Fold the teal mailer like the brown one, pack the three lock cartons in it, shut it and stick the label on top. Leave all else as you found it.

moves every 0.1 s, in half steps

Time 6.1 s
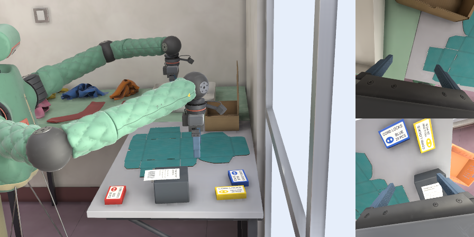C519 R509650606500600500493500400110e409611530 L489647774500600500494500400110e399610862

R499498498 L499496498
R497494500 L499494498
R497490500e509498508 L497490500e510494494
R497482500e509490508 L496482498e510486494
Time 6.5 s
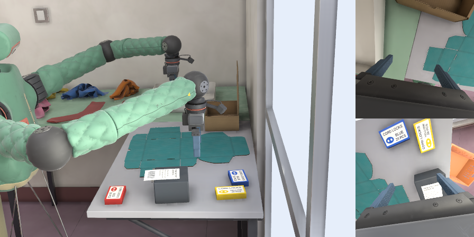C519 R510649606500600500493500400110e409611530 L489646774500600500494500400110e399609862

R497474500e509482508 L496474498e512478493
R497468497e509476508 L497468497e512472493
R497462497e509468508 L499460498e512466493
R499456498e511464509 L499454498e512462493
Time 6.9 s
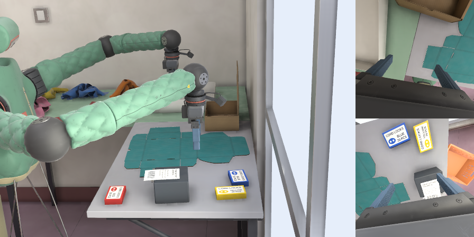C519 R509642606500600500493500400110e409604530 L489639774500600500494500400110e399603862

R497448500e511462509 L499448498e512458493
R497446500e511460509 L497446500e512456493
R499448498e511460509 L496446498e512456493
R499450498e511458509 L497448497e512456493
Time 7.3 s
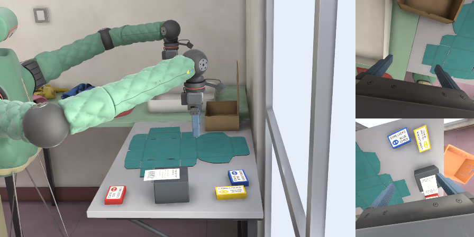C519 R510631606500600500493500400110e409595530 L488628774500600500493500400110e399593862

R497454500e511460509 L499452498e512458493
R497456500e509462508 L499454498e512458493
R497454497e509462508 L497454500e512458493
R497454497e509462508 L496454498e512458493
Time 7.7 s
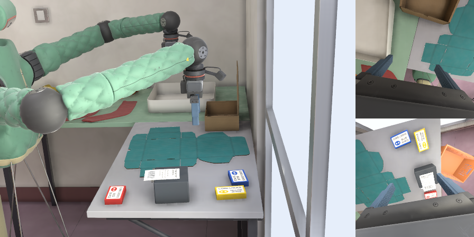C519 R510621606500600500493500400110e409585530 L489619774500600500493500400110e399584862

R496454498e511462509 L496454498e512458493
R497456500e511462509 L499454498e512458493
R499454498e511462509 L499452498e514458491
R499456498e511464509 L499454498e514460491
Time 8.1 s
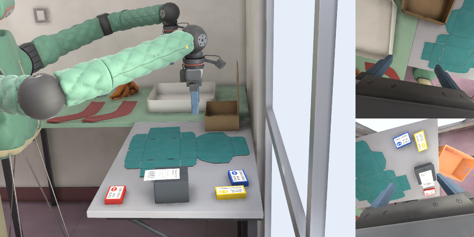C519 R510612606500600500493500400110e409576530 L489609774500600500493500400110e399574862

R497456500e511466509 L497456497e512462493
R497458500e511466509 L496458498e512464493
R497460497e511466509 L496460498e512464493
R497462497e511470509 L497462500e514466491
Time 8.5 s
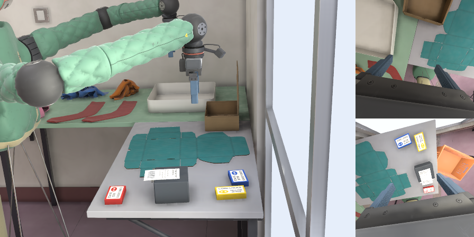C519 R509604606500600500493500400110e409567530 L488601774500600500493500400110e399566862

R497462500e511470509 L499460498e514466491
R497466500e511472509 L497464497e514468491
R497466497e511474509 L497466497e514468491
R497466497e512474508 L499466498e514470491
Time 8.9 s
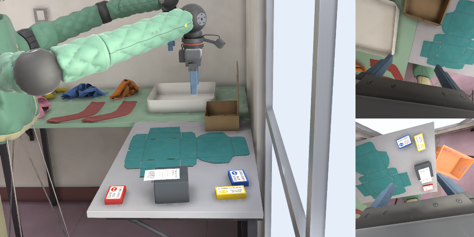C519 R510597606500600500493500400110e409560530 L489594774500600500493500400110e399559862

R497460500e513468510 L499458498e514464491
R497454500e512464511 L496452498e514460491
R496458498e512466511 L496458498e514464491
R497464497e511470509 L496464498e514468491
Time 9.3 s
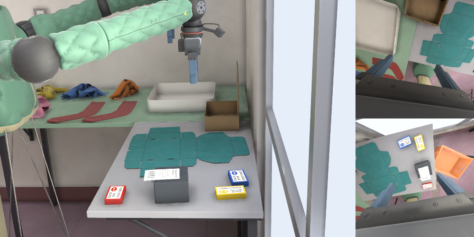C519 R509589606500600500493500400110e409552530 L488586774500600500493500400110e399551862

R499464498e512472511 L499462498e515468493
R499460498e513468510 L499458498e514462491
R496456498e512462511 L499454498e514458491
R496458498e511464509 L496456498e514462491
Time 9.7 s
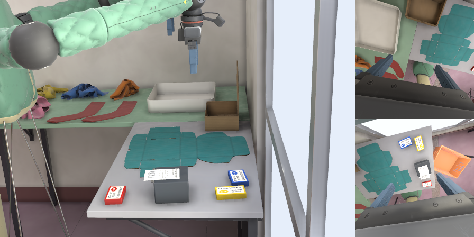C519 R510580606500600500493500400110e409544530 L489577774500600500494500400110e399542862

R496458498e512468511 L496460498e514464491
R499460498e512470511 L496460498e514464491
R499462498e513470510 L497462497e514466491
R499458498e513466510 L497456497e515462490
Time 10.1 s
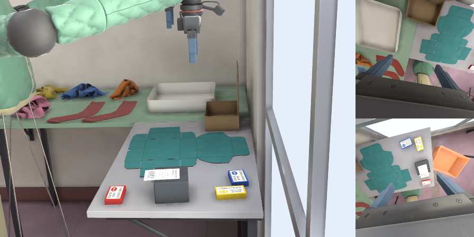C519 R510572606500600500493500400110e409536530 L489570774500600500493500400110e399534862

R496456498e512464511 L499456498e514460491
R496460498e512466511 L497458500e514464491
R496466498e512470511 L496464498e514468491
R497470497e513476510 L496470498e514470491
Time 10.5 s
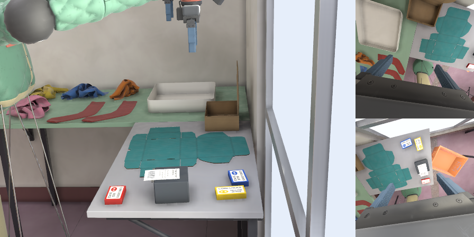C519 R509565606500600500493500400110e409528530 L489562774500600500493500400110e398526862

R497476497e513478510 L497474497e515470493
R499484498e513484510 L497482497e514478491
R497492500 Le514494491
L497496500
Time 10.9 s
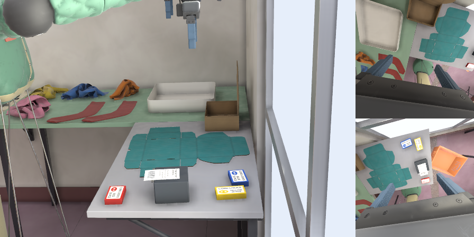C519 R509563606500600500493500400110e409524529 L488560774500600500493500400110e398522862

hold
hold
hold
B497498502
B488493509
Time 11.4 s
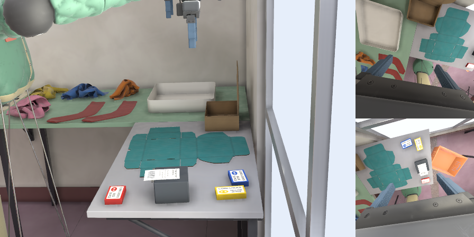C519 R510563606500600500494500400110e409524529 L488560775500600500494500400110e397522862

R495496497 B478488517
B475487518
B484492511
hold
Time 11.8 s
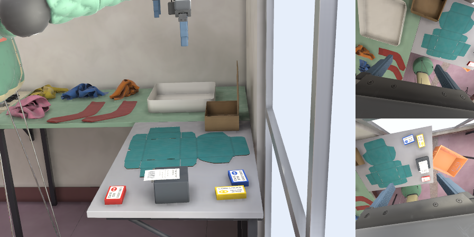C519 R502561611501600500498500400110e406524529 L473558778501600500498500400110e381522862

hold
hold
hold
hold
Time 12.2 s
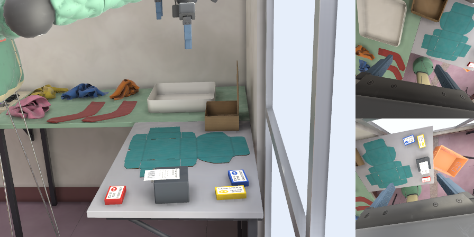C519 R506564611499600500498500400110e408524531 L477561778499600500498500400110e382522862

hold
hold
hold
hold
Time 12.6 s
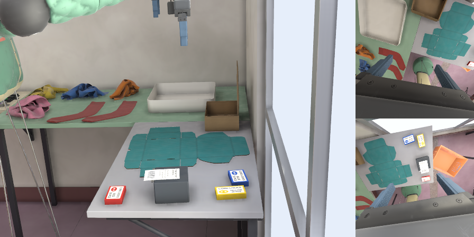C519 R503561611500600500498500400110e407524530 L474559778500600500498500400110e381522862

R506506500500500500460 L506506495500500500480
R499522511 L505526481
R492542522 L502546462500500497500
R492558531503500500500 L503566445500500494500
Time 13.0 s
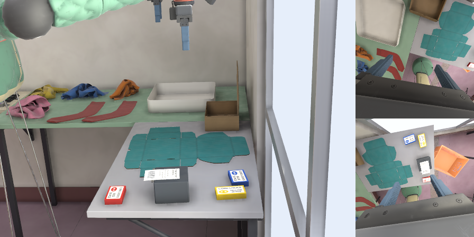C519 R504567614500600500498500400070e408526531 L476565775501600500498500400110e383524861

R491570536e526532522 L504578434e551518470
R493574538 L507584434500500497500e554520468
R492578541 L510586431499500496500e557526465
R494580539 L509588433499500496500e557530462
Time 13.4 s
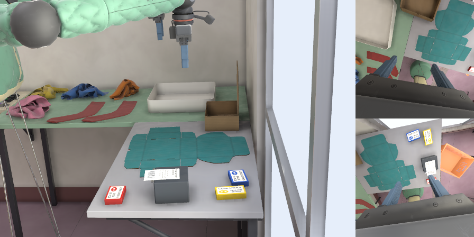C519 R503584622500600501498501400070e411532533 L478584761503600500498500400090e392528856

R495576541502500499500 L507586434499500496500e556528461
R492578541 L507588434
R492574541503500500500 L507584431499500496500
R492574541 L509584433500500494500
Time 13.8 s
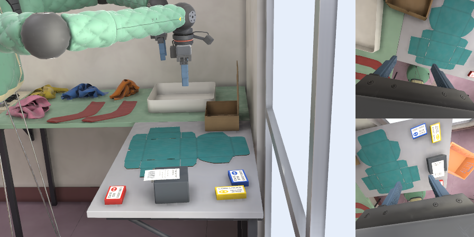C519 R502599630500600501498501400070e415540537 L480600749505600500498500400090e402534849

R492578541e528538534 L509586433e563536444
R494576539502500499500 L510584434499500496500
R494574539 L507584434499500496500
R492578541502500499500 L507588434499500496500
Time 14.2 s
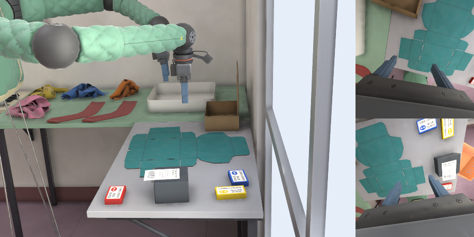C519 R501618640500600502498502400070e419547542 L483622732508600500498500400090e413542839

R494576539 L510586434499500496500e554548436
R494576536502500499500 L508586435500500494500e551542436
R496578535503500500500 L507588437
R495582528e519548539 L505590441499500496500
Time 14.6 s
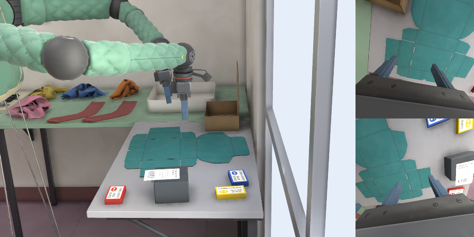C519 R501636648500600504498504400070e422557548 L485642719511599500498500400090e422551827

R495580525502500499500e517542536 L505592446499500496500
R494584521 L503598453499500496500
R496584517502500499500 L502598462499500496500e526564441
R496584511 L500594472500500494500e518558450
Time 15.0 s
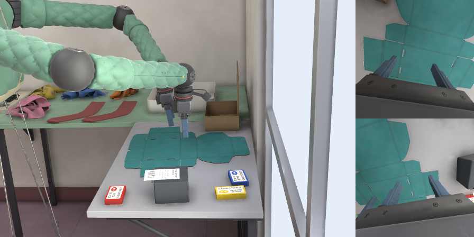C519 R500654653500600505498505400070e424565553 L486663708513599500499500400090e428563816

R498582504 L499588480e512556458
R497580503502500499500 L497574487499500496500e509552464
R497574500 L498556488499500496500
R497560500503500500500 L496542495
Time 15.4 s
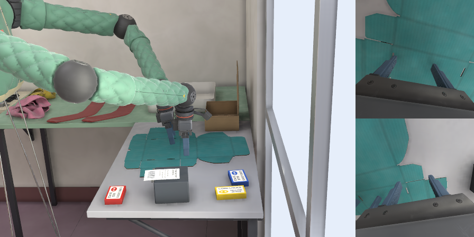C519 R500672653500600505498505400070e424574557 L486680705516599500498500400090e429572810

R497544500 L497528500
R497522500 L497518500
L497518500
R500498500 L497520500
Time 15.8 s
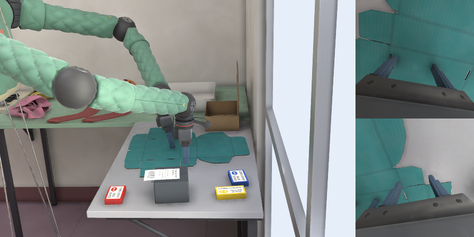C519 R500678653500600506498506400070e424578558 L486683705517599500499500400090e429574809

hold
hold
hold
hold
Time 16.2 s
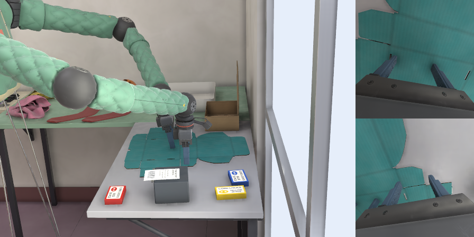C519 R500678653500600506498506400070e424579559 L486683705517599500499500400090e429575809

hold
R497494500
R497492500
hold
hold
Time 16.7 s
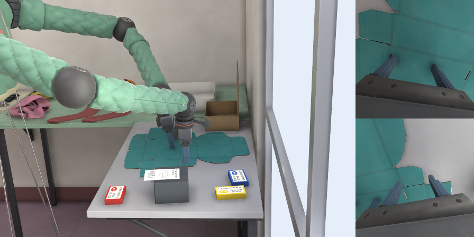C519 R500678653500600506498506400070e424578558 L486683705517599500499500400090e429575809

hold
R498512501
R498526504e508516522
R498528507
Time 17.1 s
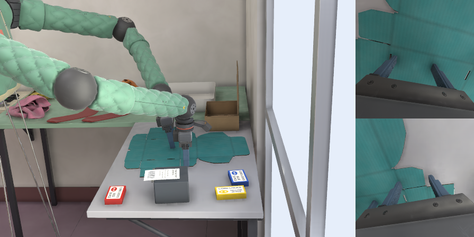C519 R500682654500600506498506400070e424579559 L486683705517599500499500400090e429575809

R498518510
R499508517
R498502523
R498496520
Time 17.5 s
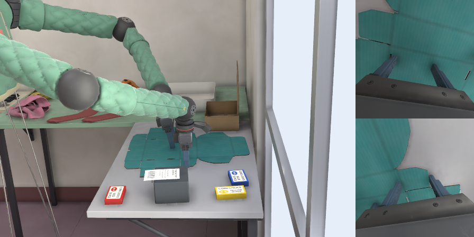C519 R500683656500600505498505400072e425581562 L486683705517599500499500400090e429575809

R499490514
R498484513
R498480513
R497476515
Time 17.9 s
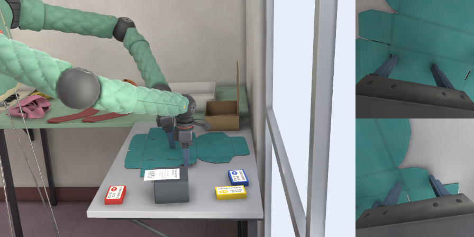C519 R500681657500600505498505400072e426580562 L486683705516599500499500400090e429575809

R497474515
R498472520
R497470524
R498466528e511490517
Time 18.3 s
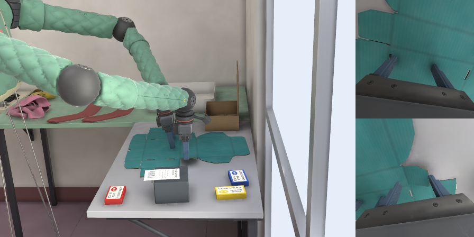C519 R500675659500600505498505400072e426578562 L486683705517599500499500400090e429575809

R497468534504498499488
R498470541
R499472548506500500473
R499504490500500500500 L504498502
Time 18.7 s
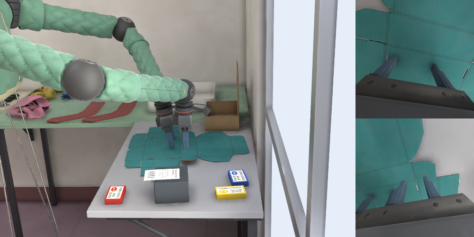C519 R500669666500600506499506400045e429575566 L486683705516599500498500400090e429575809

R500510463
hold
hold
hold
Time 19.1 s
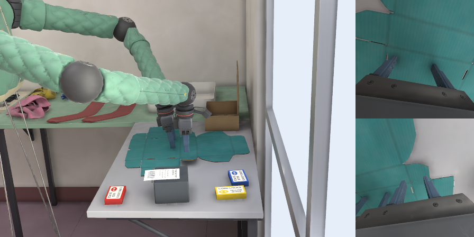C519 R500671661500600504499504400045e427575562 L487683705516599500499500400090e429574810

R499504483502498499525 L495496510500498497500
R501514467 L493496516500496497500
R500528479503498500500e498518507 L495504512
R498536501 L498514504
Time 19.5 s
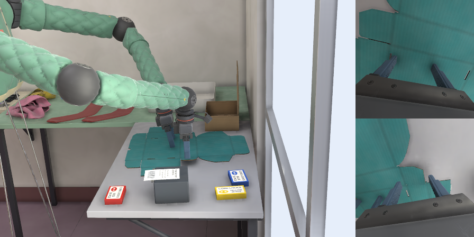C519 R500675657500600506500506400070e426576560 L486683707518598500500500400090e428574811

R498528520 L498516501
R499510527
R501488526
R499476524
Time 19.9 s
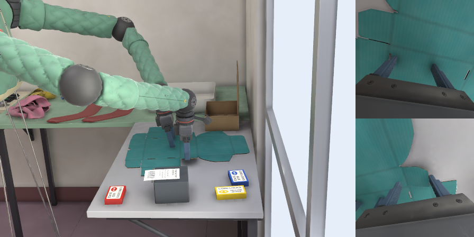C519 R501676661500600505500505400072e427578564 L486683707518598500500500400089e428575811

R498468525
R497468531502500499488
R497468539
R497470547506500500474e517498533 L498516501
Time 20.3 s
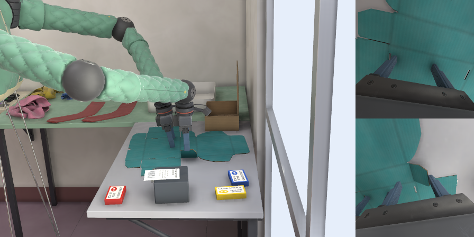C519 R501669666501600504499504400059e429575566 L486683707518598500500500400089e428575811

R498478557516500500500e511508525
R497498565524498501488e500530518
R498518559530498501500e493548514
R498534554531500500500e489558515
